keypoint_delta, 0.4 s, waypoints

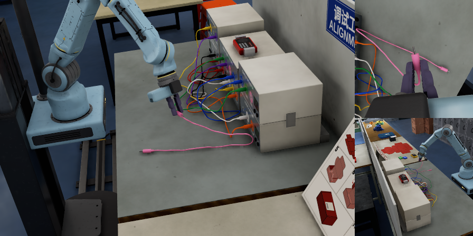R -80 724 1270, 22 92 -33, -83 -1 -56, 11. Base. Camera 889, -6 51 86, 99 11 0

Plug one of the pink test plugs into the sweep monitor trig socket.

R540484493519500555560500551 B500500500
